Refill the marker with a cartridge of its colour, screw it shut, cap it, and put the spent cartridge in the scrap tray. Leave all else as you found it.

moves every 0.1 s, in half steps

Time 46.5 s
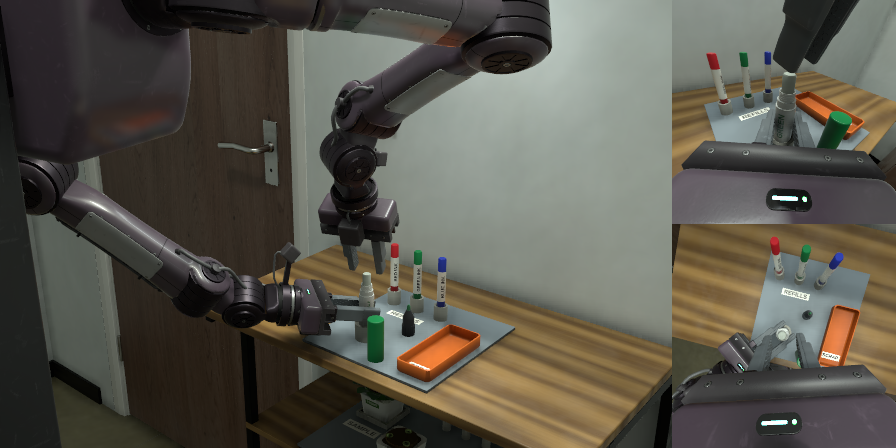C520 R511631544514593535593500463034e544526469 L515649546597517519520501402023e393583524

R493538513504496499500
R499524507
R500508503
hold
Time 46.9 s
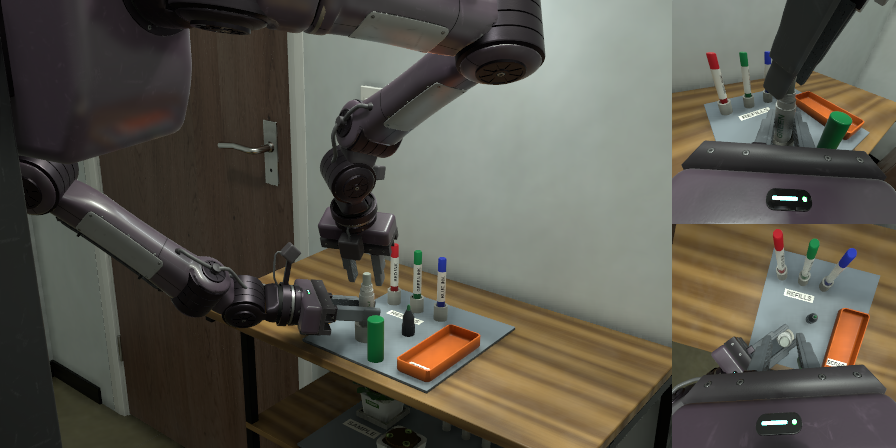C520 R511635546514592536593500464034e543529470 L516649546597518519519500402023e393583524

hold
hold
R497498497500500500475
hold
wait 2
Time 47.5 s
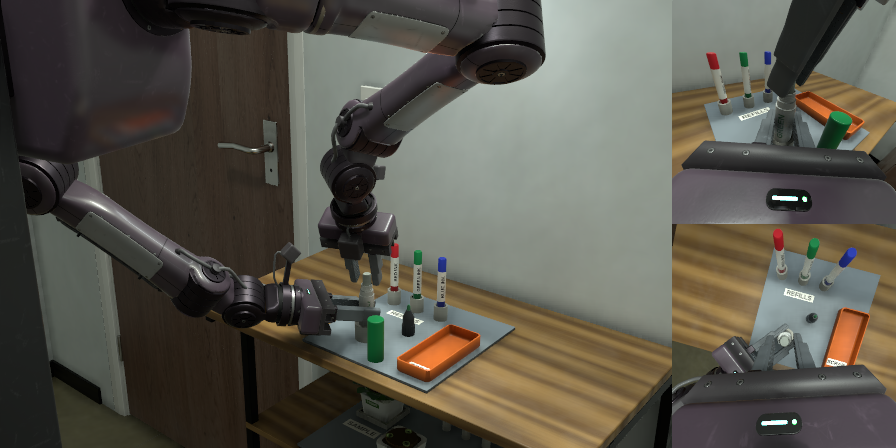C520 R511635545514592536593500464019e543529470 L516649546597517519519500402023e393583524

hold
hold
R497486500
R497462500499500499496
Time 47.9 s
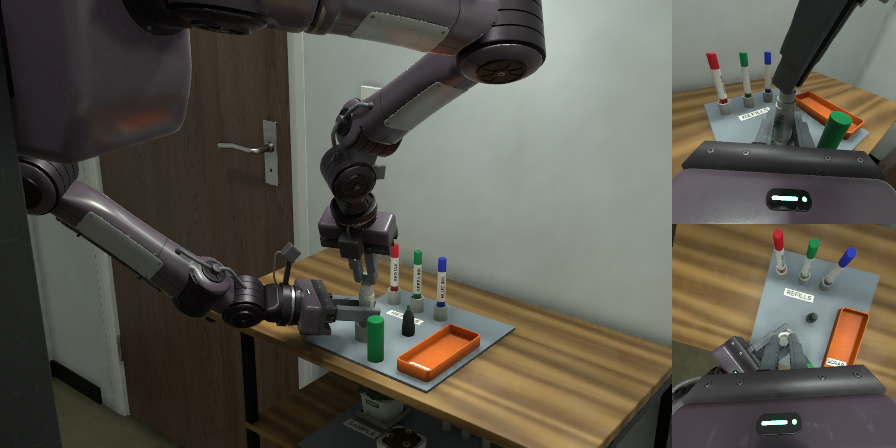C520 R511634545514592536593500464013e543529470 L516649546597517519519500402023e393583524

R497444500
R497434497500500500500e508466494
R496430499
R499430499
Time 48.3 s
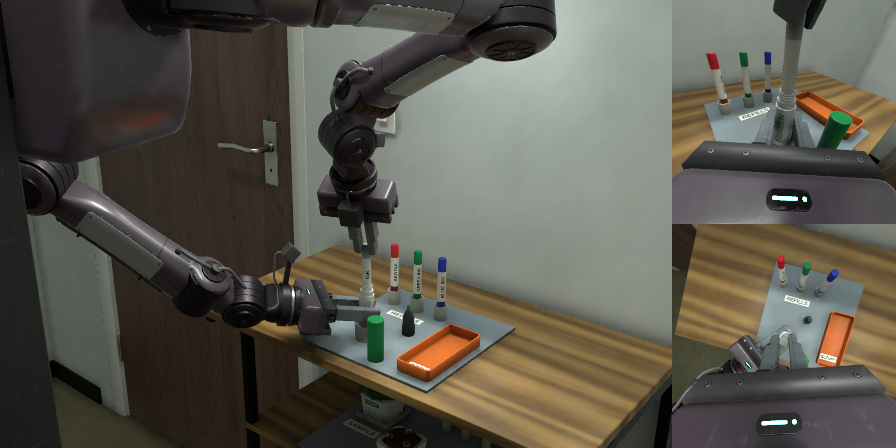C520 R511620545514592536593500464013e545522468 L516649546597517519520501402023e393583524

R500434500
R504440501500502500500
R525462503500506500500
R555494507500510500500
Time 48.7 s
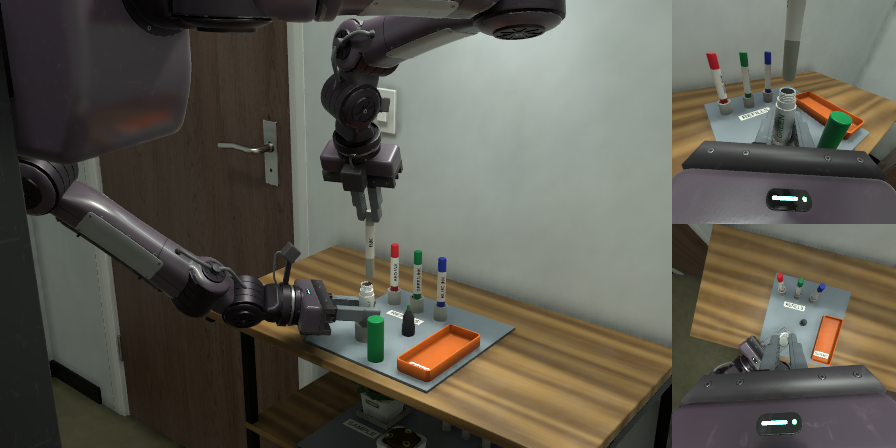C520 R514608546514592536593500462013e546517465 L515649546597517519519500402023e393583524

R578520509500514500500
R585536510501516499500
R585542510501516499500e499510499
R584546509501516499500
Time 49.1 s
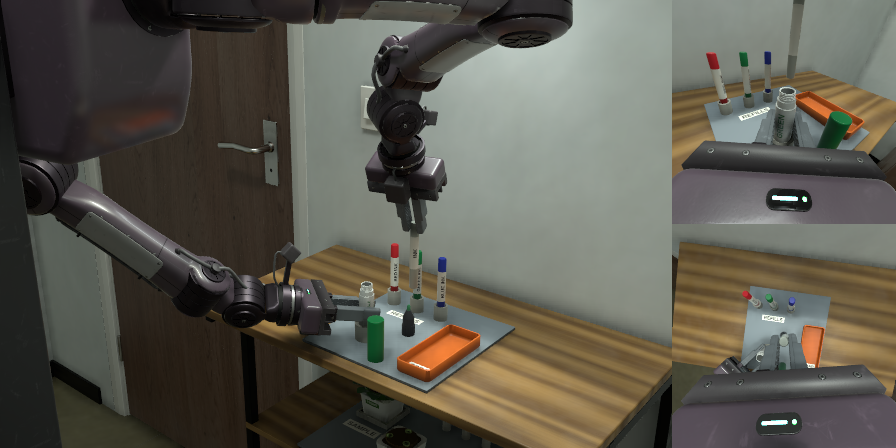C520 R533616548518592534587500452013e547519462 L516649546597518519519501402023e392583524

R579548511501516499500
R576554508500516500500
R564554506500514500500
R544552504501512499500
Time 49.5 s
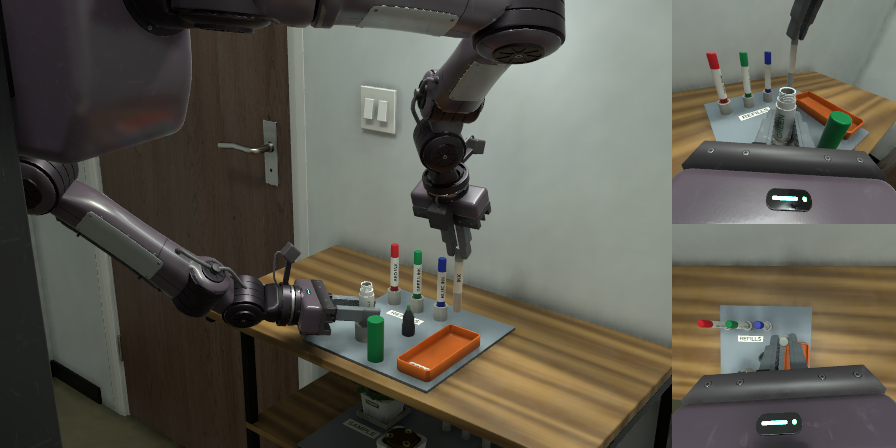C520 R550628550522592532581501442013e546524464 L515649546597518519519500402023e392583524

R524544501501508499500
R506532500
R499518499
R496506499
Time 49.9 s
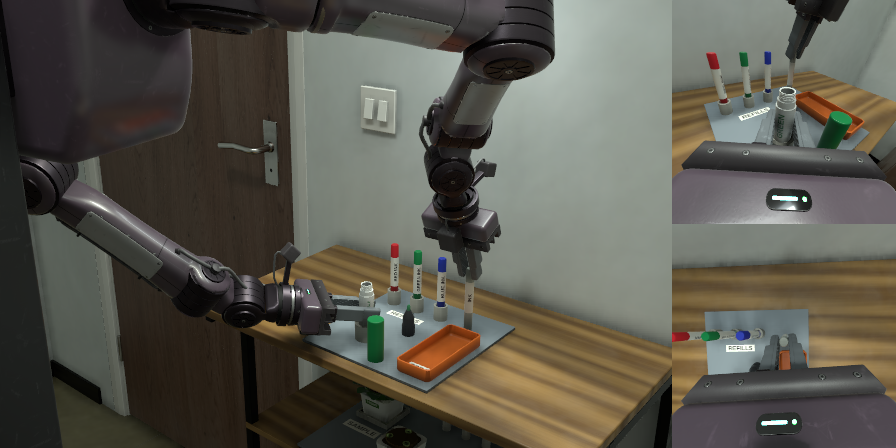C520 R554636550524592531579500439013e544528467 L515649546597517519519500402023e392583524

hold
hold
hold
R496498499500500500521
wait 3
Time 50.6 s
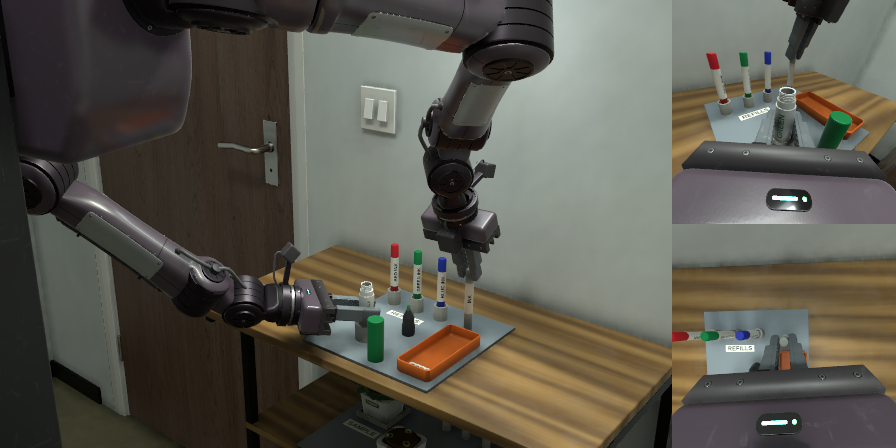C520 R554636550524592531579500439015e544528467 L515649546597518519519501402023e393583524

hold
hold
R499494499
R491476494
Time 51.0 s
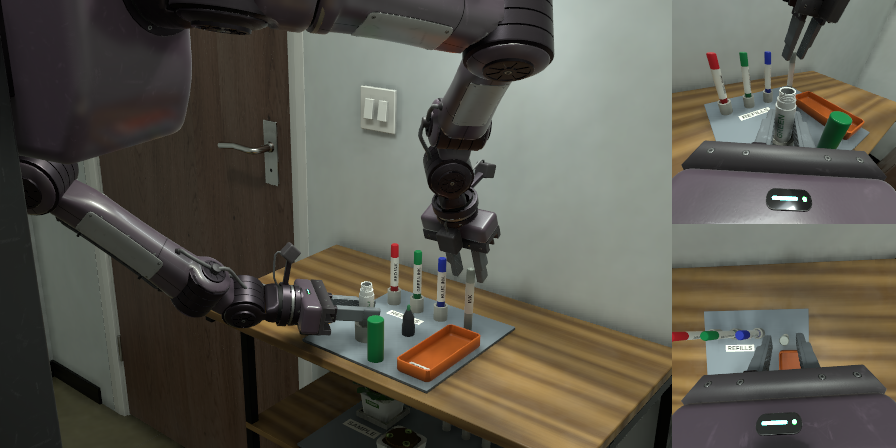C520 R554636550524592531579500439034e544528467 L515649546597518519519501402023e393583524

R480454492500496500500
R458450512500490500500
R437458536499484499500e493482535
R427474557497482500500
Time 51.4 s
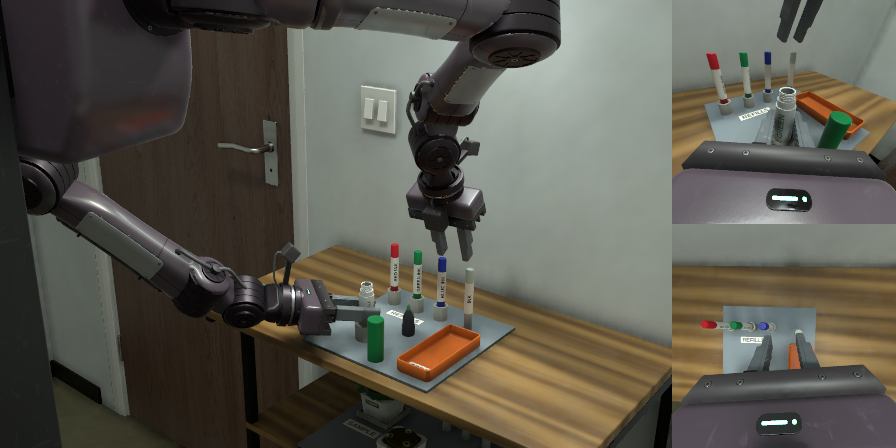C520 R546626553522592533583500445034e545523467 L516649546597517520520501402023e393583524

R427490569499482501500
R444506560500484500500
R464514543500488500500
R482510521
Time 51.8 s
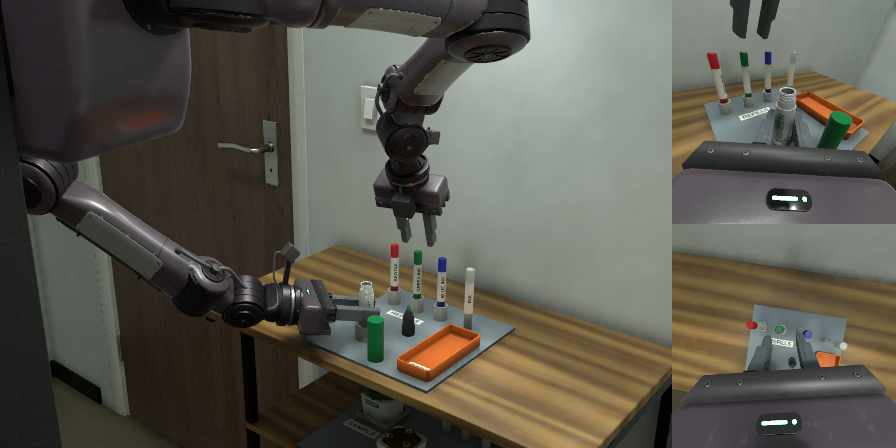C520 R534627566517592534589500455034e540525479 L515649546597517519519500402023e393583524

hold
R499498499501500499500
hold
hold
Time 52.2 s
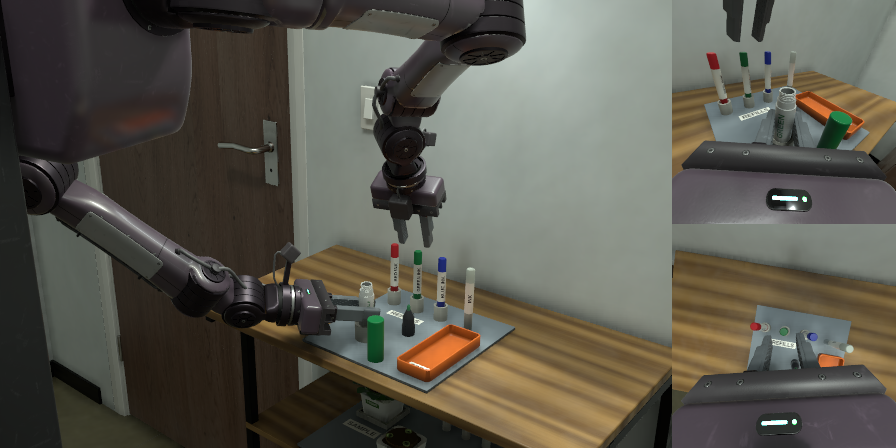C520 R533628567517592535590500455034e540526480 L515649546597518519520501402023e393583524

hold
hold
hold
hold
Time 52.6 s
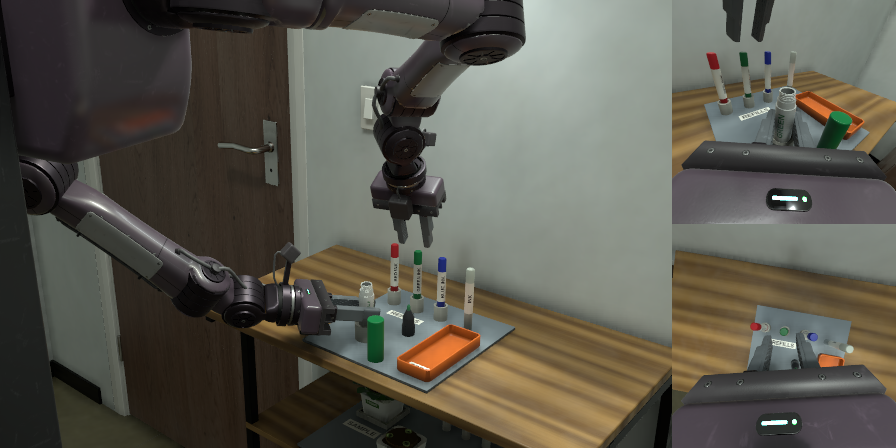C520 R533628567517592535590500455034e540526480 L515649546597518519519501402023e393583524

hold
R501516507
R506536514
R503538514
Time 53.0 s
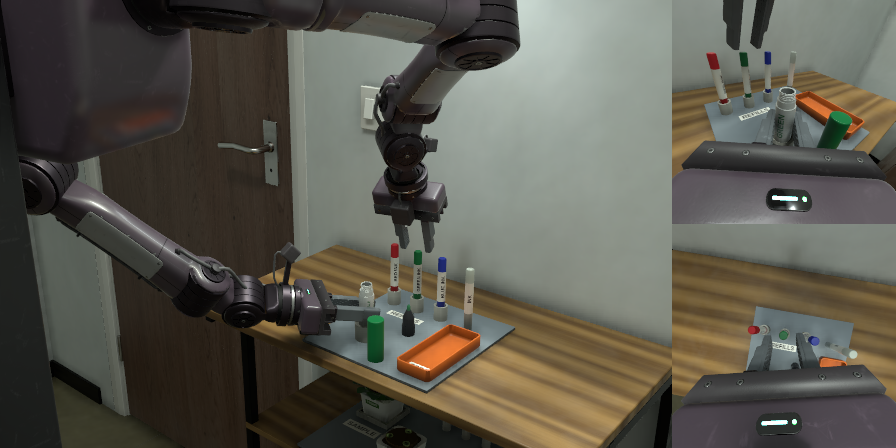C520 R534632569517592535590500455034e538528482 L515649546597518519520501402023e393583524

R502528510
R500514503
hold
hold
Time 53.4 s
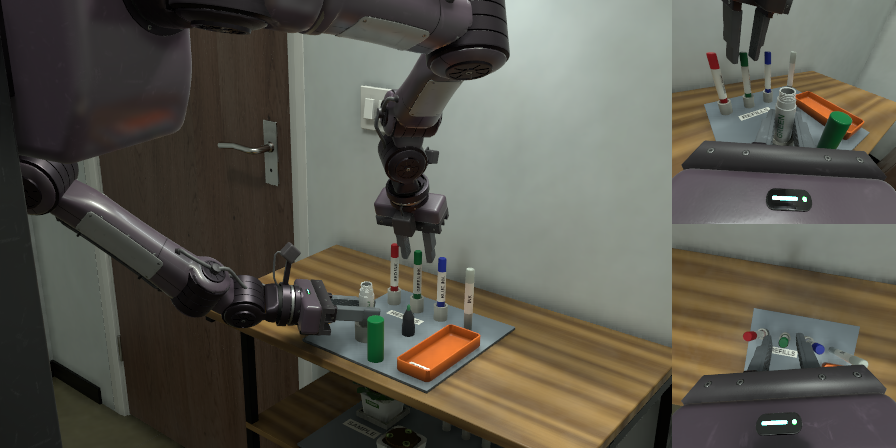C520 R535636570517592535590500455034e536530484 L515649546597517519519500402023e393583524

hold
hold
hold
hold
hold
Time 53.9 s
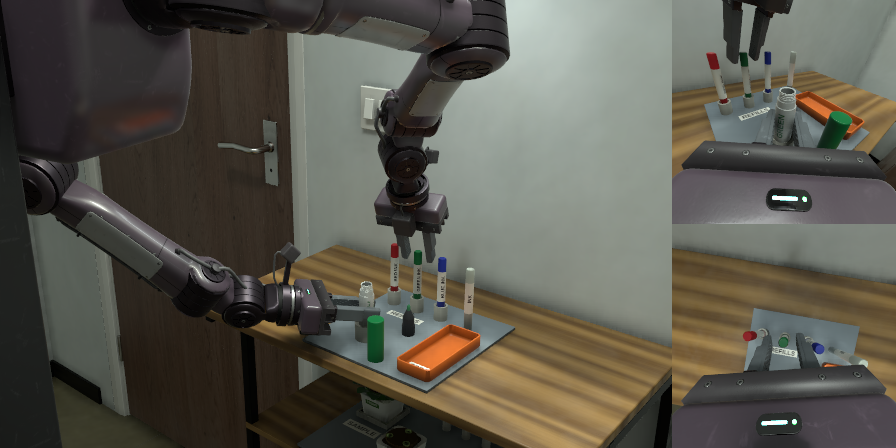C520 R535636570517592535590500455034e536530484 L515649546597518519519500402023e393583524

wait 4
R497498500500500500476
hold
hold
R497498497
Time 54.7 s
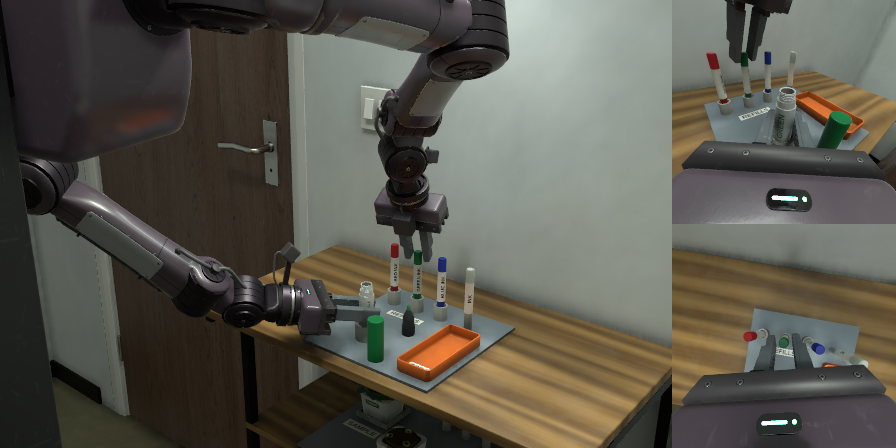C520 R535636571517592535590500455016e536530484 L515649546597518519519500402023e393583524

hold
hold
R497488500
R497468500500500500496
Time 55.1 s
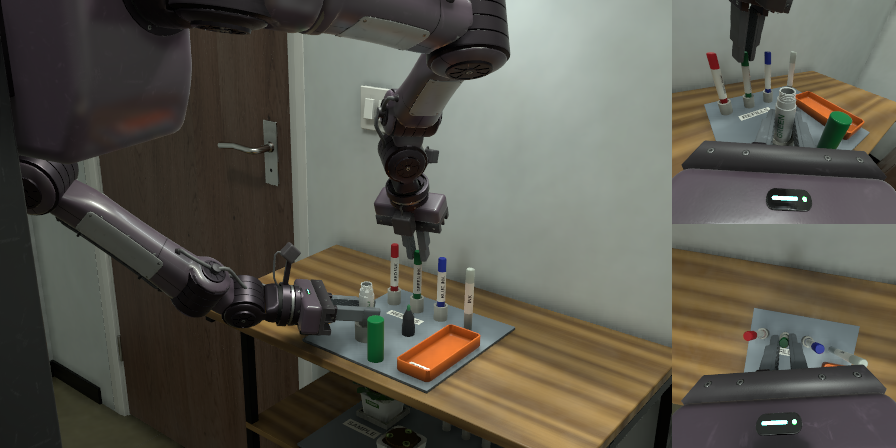C520 R535635570517592535590500455013e537530484 L515649546597518519519500402023e393583524

R493448496
R486440486500498500500
R473436473500496500500
R459436457500494500500
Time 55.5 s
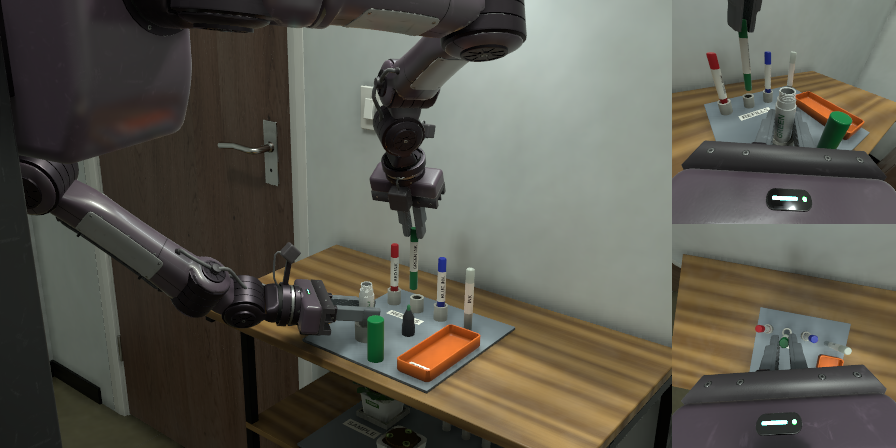C520 R532623568517592535590500457013e541524479 L516649546597517519519500402023e393583524

R449442444500494500500e521468464
R444446440500494500500e515472467
R440452438500494500500e512476470
R439460437500494500500
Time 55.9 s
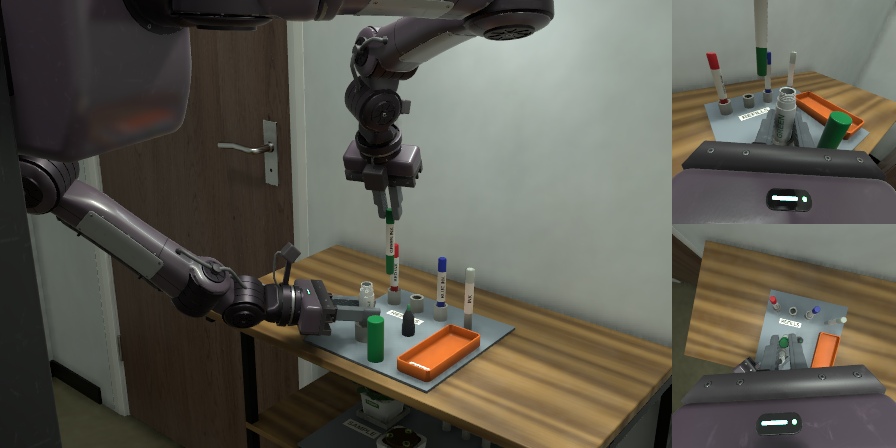C520 R520611555515592537592500461013e545517470 L516649546597517519520501402023e393583524

R444476443
R463498461497496500500
R479510479
R489508492
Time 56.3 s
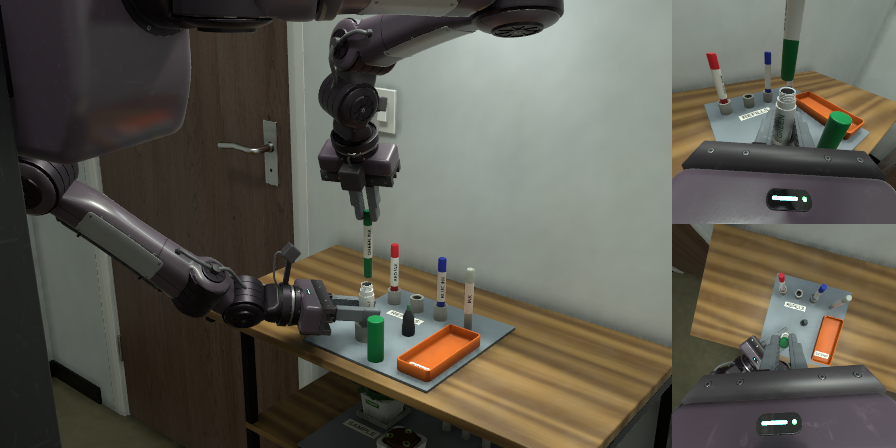C520 R512609546514592536593500464013e546517467 L516649546597518519520501402023e393583524

hold
hold
hold
R497504500
R497510500499500501500
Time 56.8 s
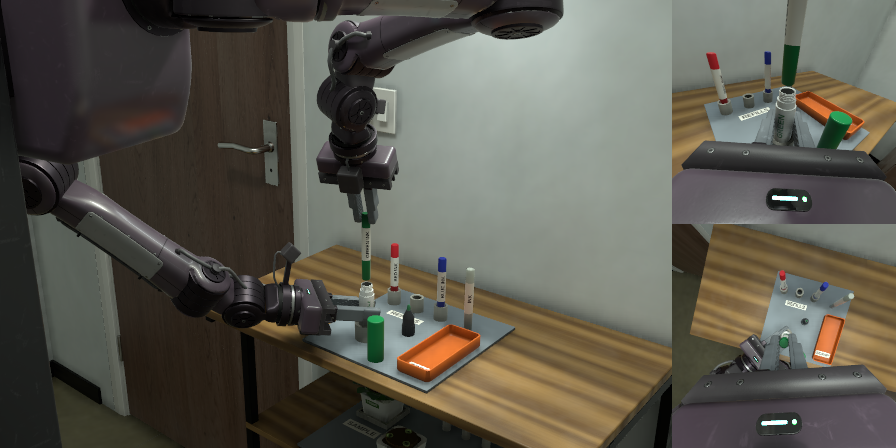C520 R511610546514592536593500464013e546517467 L516649546597517519520501402023e393583524

R499516499
R499520499
R496532499
R496546499
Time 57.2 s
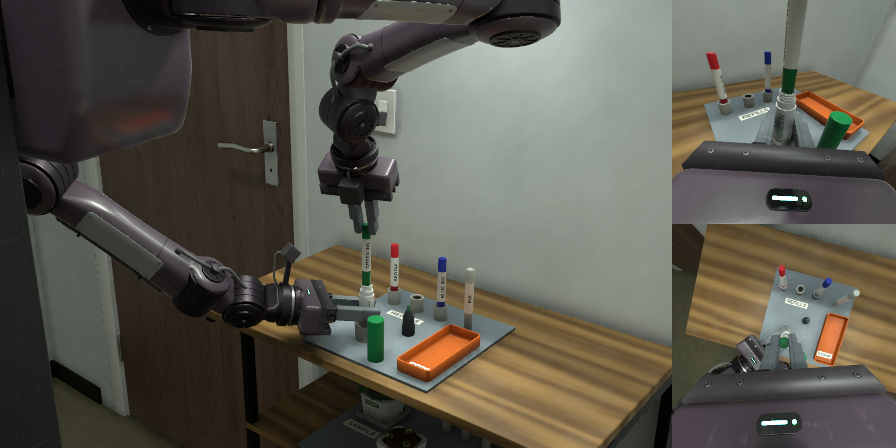C520 R511615546513593535593501464013e545520468 L516649546597517519519501402023e393583524

R497552500
R497554500
R499556499
R499552499
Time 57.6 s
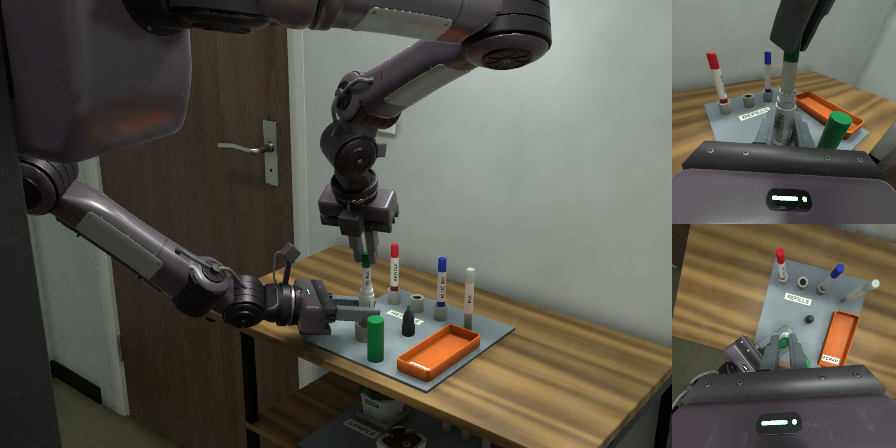C520 R511628546513593535593500464013e544526470 L515649546597518519519500402023e393583524

R496540499
R496526499e492510514
R497512497
R499502499
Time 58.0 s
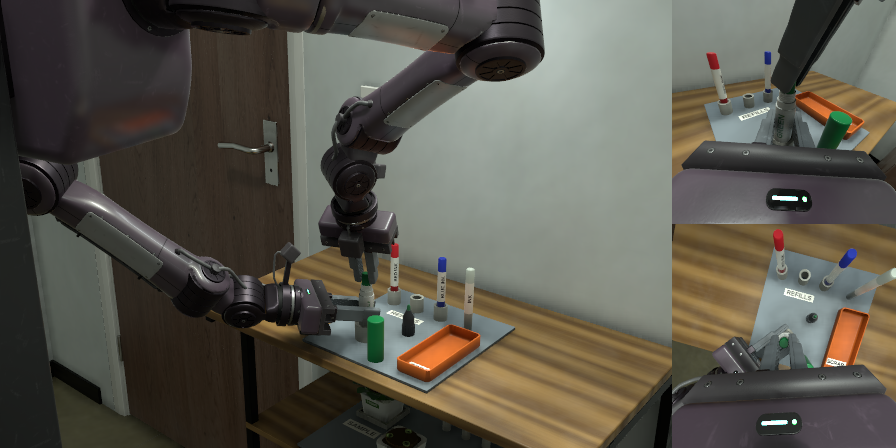C520 R511635546513593535593500464013e543529471 L515649546597517519519500402023e392583524

hold
hold
R497498500499500499527
hold
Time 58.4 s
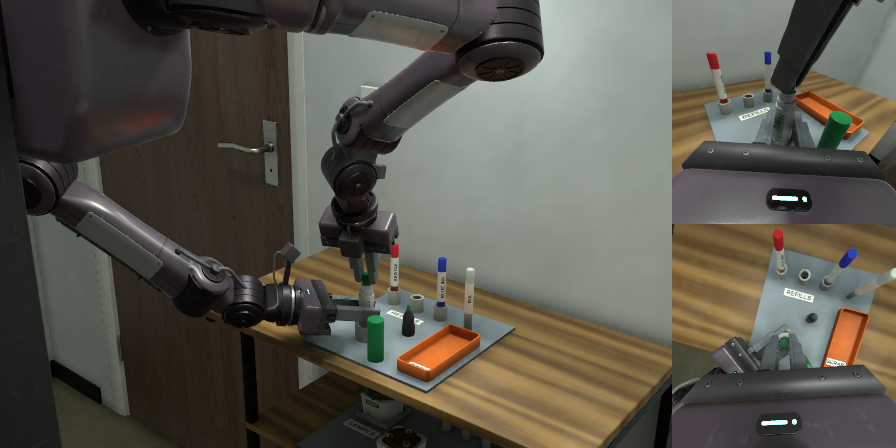C520 R511635546513593535593500464013e543529472 L515649546597518519519500402023e392583524

hold
hold
hold
hold
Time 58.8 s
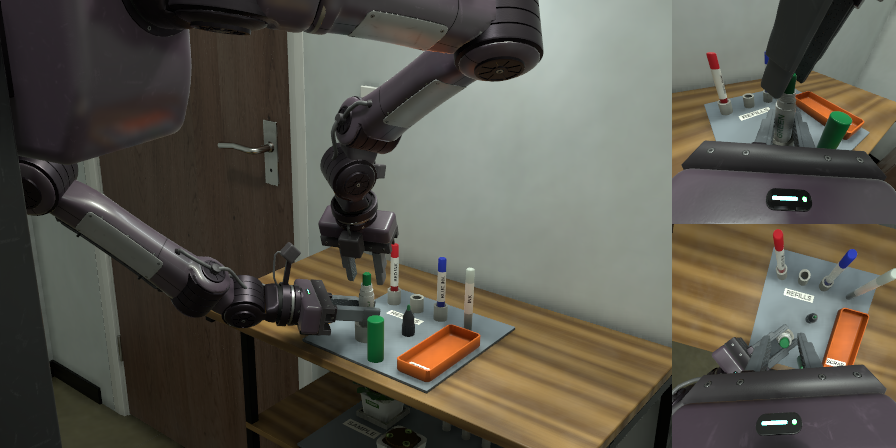C520 R511635546514593535593500464040e543529472 L515649546597518519519500402023e392583524

hold
hold
R497494497
R496476490499502501500
R497460486497506503500
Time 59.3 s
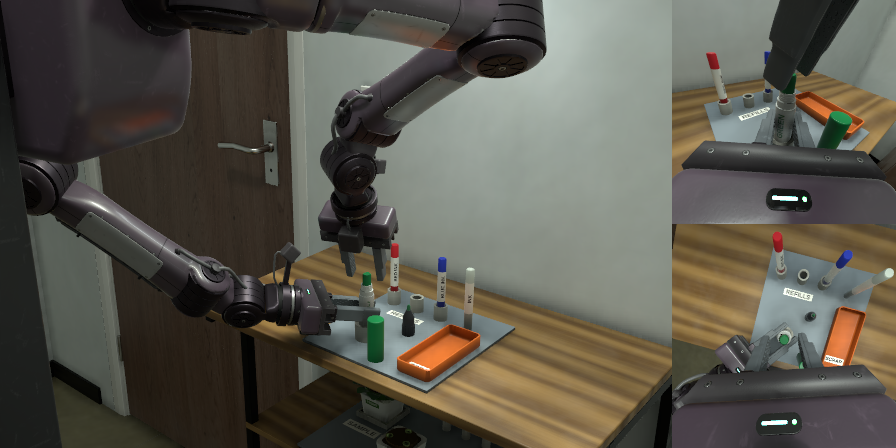C520 R511631545513593534593501463040e543528471 L515649546597518519519500402023e392583524

R520464494489512506500
R545478505482518510500
R557504516479522513500
R557526519476524513500
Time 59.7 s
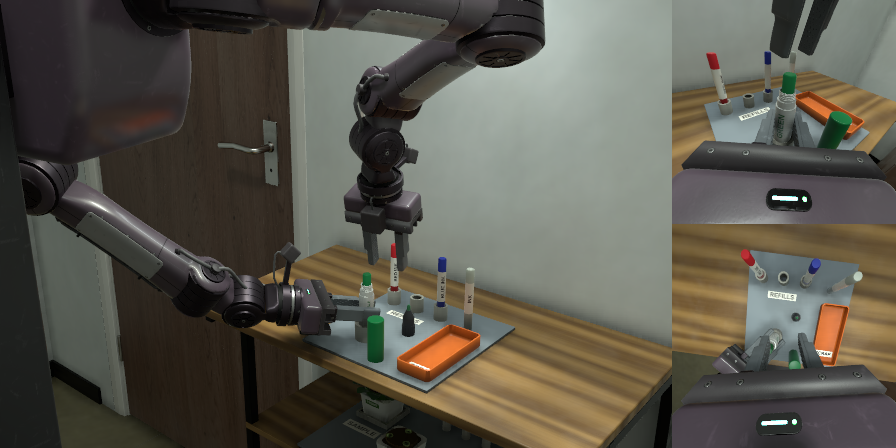C520 R522630546509598519586502450040e543525472 L515649546597518519519501402023e393583524

R547546515476524513500
R534556511479522513500
R518558504482518510500
R506548500485516507500
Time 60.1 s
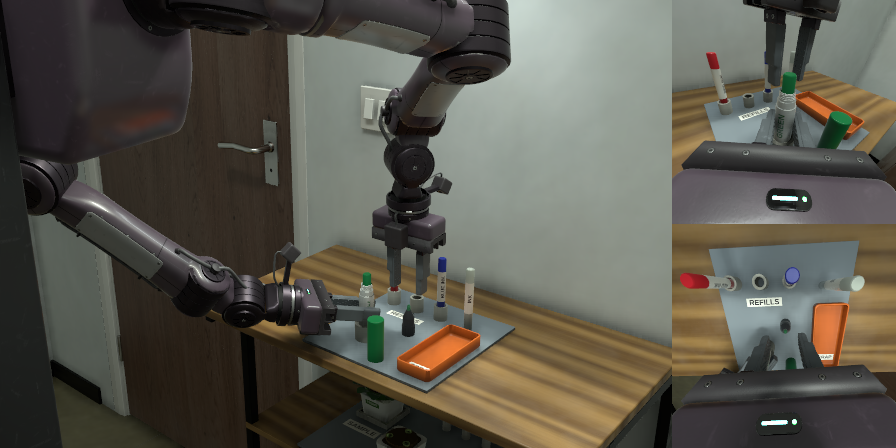C520 R528642548501600503577501437040e537532483 L516649546597518519519500402023e392583524

R500528497492510503500
hold
R497498497500500500500
hold
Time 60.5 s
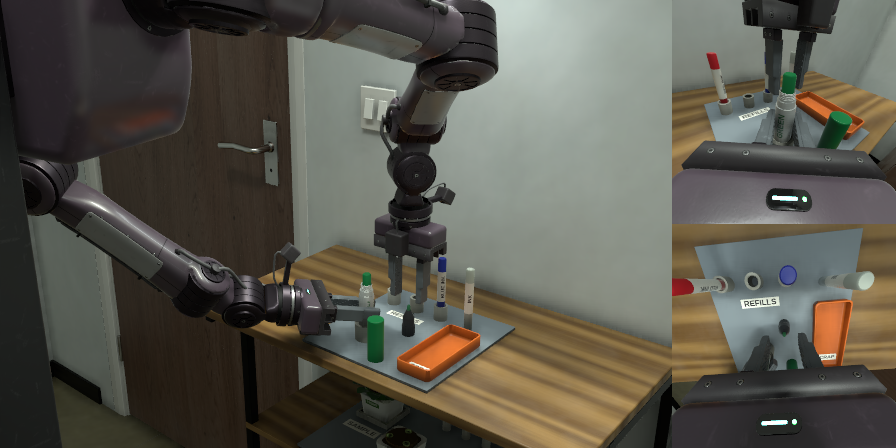C520 R529645548500600500575500434040e534534486 L515649546597517519520501402023e392583524

hold
R497520500
R499544499
R497554497
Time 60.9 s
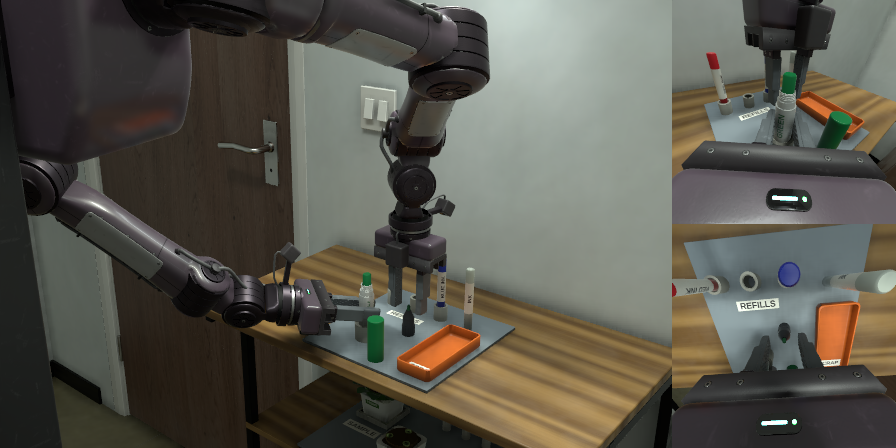C520 R529651548500600500575500434040e532537487 L515649546597518519519501402023e392583524

R499554499
R497544500
R496530499
R497514497
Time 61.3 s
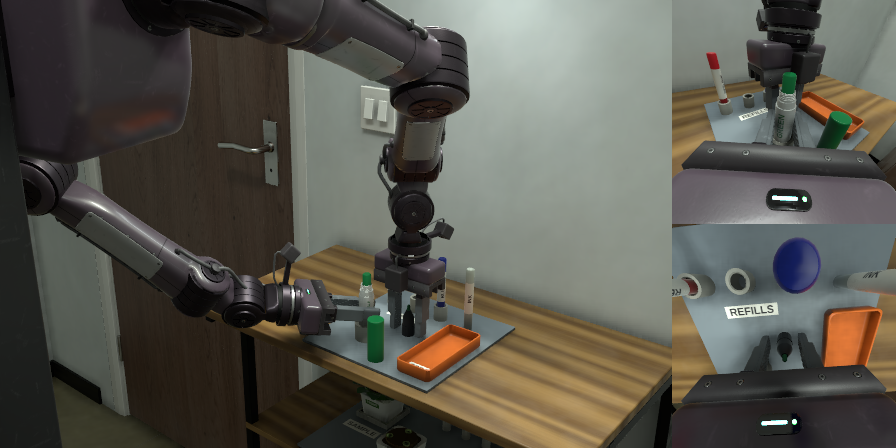C520 R528660548500600500575500434040e527543490 L515649546597518519519500402023e392583524

R499504499
hold
hold
R497496497500500500460
hold
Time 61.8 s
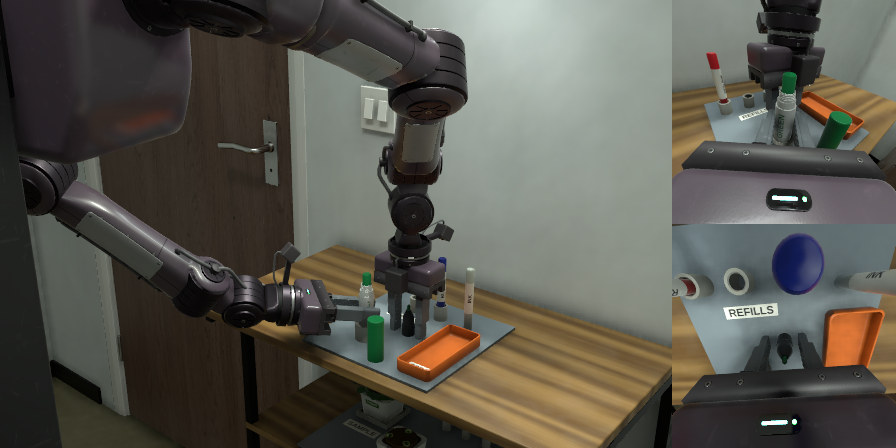C520 R529661548500600500575500434040e526544490 L515649546597517519519500402023e392583524

hold
hold
hold
hold
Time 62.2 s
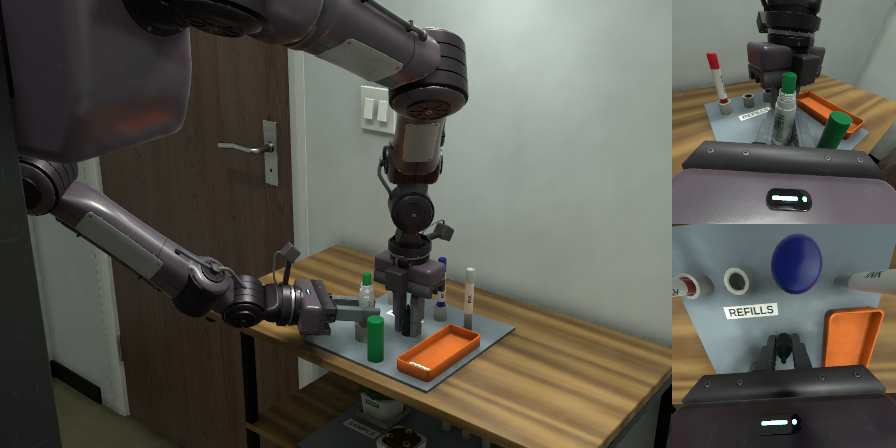C520 R529660548500600500575500434020e526543490 L515649546597518519519500402023e392583524

R499496499
R497482497501492499500
R497466497501482499500
R497462497500474500500
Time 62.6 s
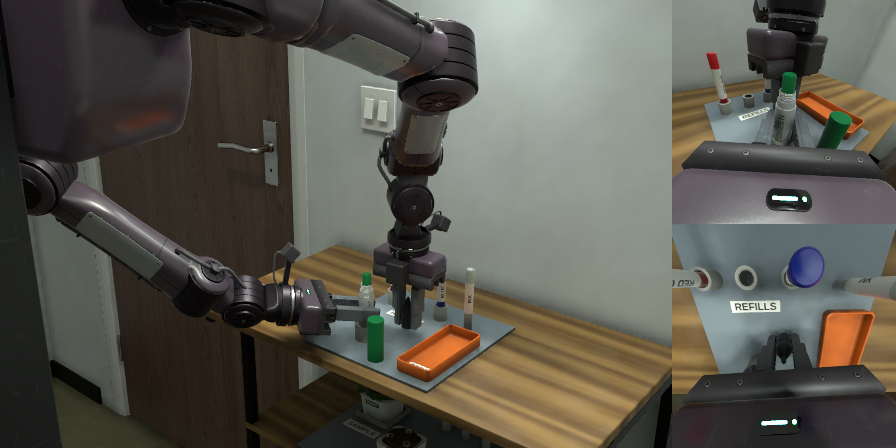C520 R529656548500600501581500442020e529541489 L515649546597517519519500402023e392583524

R496464496499468501500
R493464499500466500500e510468507
R493462499500466500500
R491462497500464500500
